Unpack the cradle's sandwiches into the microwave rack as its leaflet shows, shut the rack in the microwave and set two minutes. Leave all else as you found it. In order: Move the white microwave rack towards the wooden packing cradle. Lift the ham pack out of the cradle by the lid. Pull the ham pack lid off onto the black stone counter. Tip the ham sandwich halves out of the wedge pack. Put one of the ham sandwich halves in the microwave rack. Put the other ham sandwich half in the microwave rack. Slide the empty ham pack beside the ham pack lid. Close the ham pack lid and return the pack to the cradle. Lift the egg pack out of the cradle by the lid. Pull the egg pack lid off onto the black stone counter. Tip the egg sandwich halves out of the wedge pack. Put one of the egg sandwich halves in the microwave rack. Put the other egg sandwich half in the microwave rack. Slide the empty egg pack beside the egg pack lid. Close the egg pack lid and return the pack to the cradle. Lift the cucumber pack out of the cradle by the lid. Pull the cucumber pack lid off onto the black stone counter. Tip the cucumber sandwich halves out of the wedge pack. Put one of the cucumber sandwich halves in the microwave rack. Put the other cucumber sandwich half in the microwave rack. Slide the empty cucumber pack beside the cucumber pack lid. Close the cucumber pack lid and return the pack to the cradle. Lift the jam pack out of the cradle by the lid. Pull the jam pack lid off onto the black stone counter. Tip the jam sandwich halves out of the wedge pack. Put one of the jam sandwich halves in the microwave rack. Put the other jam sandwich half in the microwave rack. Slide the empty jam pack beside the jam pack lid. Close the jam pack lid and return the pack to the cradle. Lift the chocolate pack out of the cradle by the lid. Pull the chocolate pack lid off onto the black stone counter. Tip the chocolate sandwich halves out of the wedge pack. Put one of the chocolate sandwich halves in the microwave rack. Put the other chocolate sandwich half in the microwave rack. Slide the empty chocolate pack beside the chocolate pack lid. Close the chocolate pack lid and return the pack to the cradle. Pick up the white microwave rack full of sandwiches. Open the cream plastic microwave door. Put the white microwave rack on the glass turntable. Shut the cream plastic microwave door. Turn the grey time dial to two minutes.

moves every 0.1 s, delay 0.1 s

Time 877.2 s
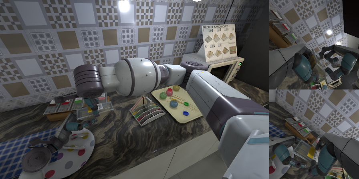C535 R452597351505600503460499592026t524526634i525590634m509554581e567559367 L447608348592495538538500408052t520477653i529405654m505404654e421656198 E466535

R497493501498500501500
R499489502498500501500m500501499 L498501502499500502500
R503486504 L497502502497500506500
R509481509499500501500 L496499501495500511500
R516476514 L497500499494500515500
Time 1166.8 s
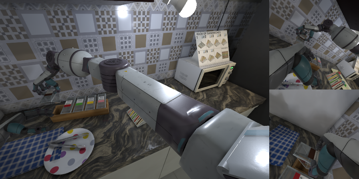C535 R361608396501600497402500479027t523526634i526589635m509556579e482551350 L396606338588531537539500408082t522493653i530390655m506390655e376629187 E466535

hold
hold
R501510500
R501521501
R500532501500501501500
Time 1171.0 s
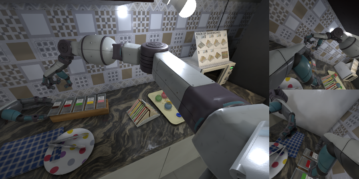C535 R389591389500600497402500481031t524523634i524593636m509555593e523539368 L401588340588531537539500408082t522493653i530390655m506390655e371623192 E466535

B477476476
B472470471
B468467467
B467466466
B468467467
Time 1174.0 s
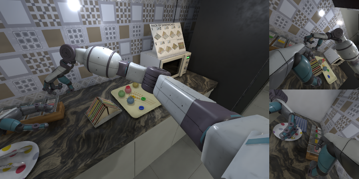C535 R396594379501600496402500481031t524523634i524593636m509555593e527565363 L407590329588531536539498408082t522493653i530390655m506390655e376625183 E466535

R500517501501500500500e492545501 L499518501e496525503
R500514501e491544499 L500515500501500501500e495523503
R500510500501500500500e489540499 L501511499e494521504
R500501499e489529497 L500503500501500500500e494512504
R500497499501500500500e492515497 L500499500501500500500
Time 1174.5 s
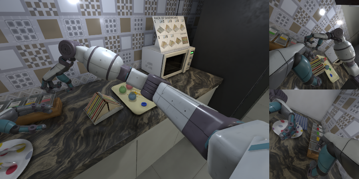C535 R399588374500600497402500481031t524523634i524593636m509555593e526573358 L411584324588531537539499408082t522493653i530390655m506390655e377623179 E466535

hold
hold
hold
hold
Rt500499502i499502504
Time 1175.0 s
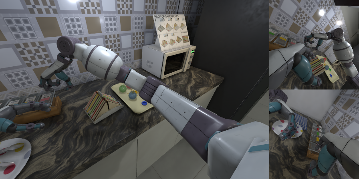C535 R400585373500600497402500481031t524523634i524593636m509555593e524575357 L411582324588531537539500408082t522493653i530390655m506390655e376622179 E466535

Rt500492511i498511513
R500501500t500479518i497525517
Rt499469515i498527513
Rt498472506i500520504
Rt498484500i501509500
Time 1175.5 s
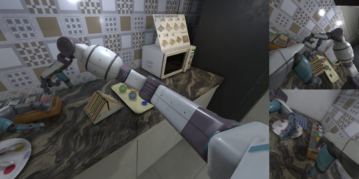C535 R400585373500600497402500481063t524503652i521619654m509555593e524575357 L411582324588531537539500408082t522493653i530390655m506390655e376622179 E466535

Rt498493499i501505499
Ri500506498
hold
hold
hold
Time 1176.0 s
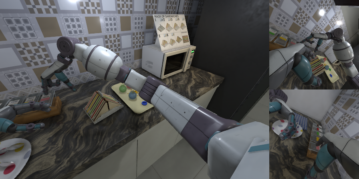C535 R400585373500600497402500481086t522486652i522630653m509555593e524575357 L411582324588531537539500408082t522493653i530390655m506390655e376622179 E466535

R503499501502502502500t500508501i500490502 L499497498500502504500t500495500i499502500m500504500
R506498501505506504500t500511501i500486502 L499492497500504508500t500492500i499506500m500507500
R510496502509509507500t500513501i500485501 L499486495500505513500t500489500i500509500m500510500
R513495503511511508500t500511500i500488500 L501483494499506517500t500495500i500511500m500505500
R514494504512512509500t499511500i499490500 L500481492499507519500t500497500i500504500m500505500
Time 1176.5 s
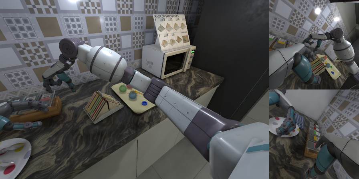C535 R402584374494600507401495490066t522498653i522614655m509555593e530577358 L411579322585542532533505406066t522485653i530397655m506399655e373618180 E466535

R513495503512513509500t499511500i499490500 L499481492500508519500t500497500i500504500m500504500
R512495503512513509500t500512500i500489500 L499483493500508518500i500502500
R513496503512512509500t500512500i500489500 L499483494500508518500i500503499
R514496503513512509500t500511500i500489500 L499482496500508519500t500487499i500510499m500505499
R514496503513512508500t500510500i501489500 L499482497500508519500t500499500i500501500m500501500
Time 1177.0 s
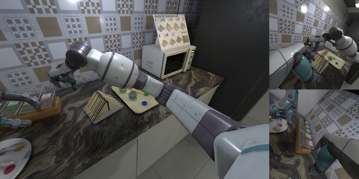C535 R408581377483594530403479510040t521516653i521598655m509555593e545583358 L410571318570568522517513402057t522481653i530404654m506403655e363605186 E466535

R516496503514512508500t500509500i501489500 L498482498500508518500
R518497503514512507500t500509500i500495500 L497483499501509518500m500498500
R521497503514512506500t500509500i500496500 L496484500501509518500i500498500
R523497502515512505500t501500500i500497500 L497484501501509518500
R524498502516512504500t501510498i502485497m500500498 L497484503502509517500
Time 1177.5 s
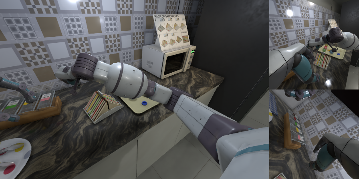C535 R418578380480581555410463523021t521529653i522586655m509555593e555589356 L407563317547587514498517402056t522480653i530404655m506404654e357592196 E466535

R525498502516512504500t500501500i500498500m499500500e516510495 L497484505502510517500
R526498502516512503500t500503500e516509495 L496484507502510517500
R528499503516512502500t501508499i501494499m500500499e516509494 L496484509502509518500
R529500501517511501500t500499501i500502501m500500501e516510493 L497485510503509517500
R530500501517510500500t500503500i500498500e517508494 L497485512504509517500
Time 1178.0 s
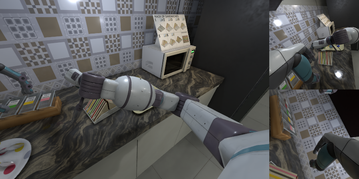C535 R431576382489561578418450528010t522536652i524578654m508555592e564595353 L404555320521597512476517405056t522480653i530404655m506404654e355581207 E466535

R531501500518510498500t499496501i499506501e519507495 L497486514504510517500
R531501500518509497500e520504495 L496485517504509517500
R531504500518507495500 L496486519504509517500
R529504500518505493500 L497486522505509517500
R527504500518502490500 L497487524506509517500
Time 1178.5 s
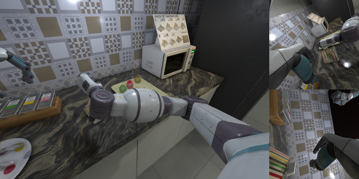C535 R448575382503534594420445523015t521533653i523583655m508555593e575598350 L401548329494598518455513412056t522480653i530404655m506404654e354572219 E466535

R524505500517500489500 L497488527507508517500
R519506500515496488500e534485497 L497488530507508517500
R514507500513493488500e535482497 L497488534507507518500
R510507501512490488500e536479496 L497488538508506518500
R506508501510488488500e534479495 L498489541510505517500
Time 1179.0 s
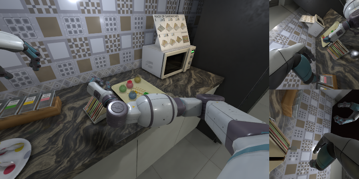C535 R458577382502506600409458504015t521533653i523583655m508555593e592593348 L398541345468590531440507420056t522480653i530404655m506404654e357564231 E466535

R503508501509487489500e533478495 L498490545510505517500
R501508500507485490500 L498490549511504517500
R500509499506484490500 L497491552511502517500
R499509499505483491500 L498493552511501516500
R498508499505482492500 L499494542510500513500
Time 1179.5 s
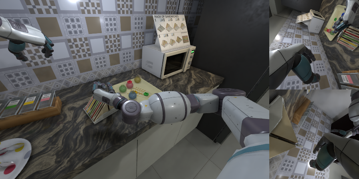C535 R458581381478493597406477477016t521533653i523583655m508555593e608583345 L396536370447570548434501425056t522480653i530404655m506404654e362559244 E466535

R497508498504481492500 L499496530508500509500
R496508497504481492500 L499497517505500505500
R495508497504482493500 L499498508503501503500
R497507499503485494500 L499500503
R498505500501489495500
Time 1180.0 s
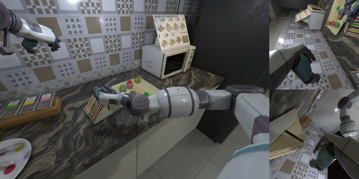C535 R455585379449490585415492448016t521533653i523583655m508555593e618576341 L395533382440559554433500425056t522480653i530404655m506404654e366558251 E466535

R499502500500494497500
R499501500500497499500
hold
R499500501500499500500
hold
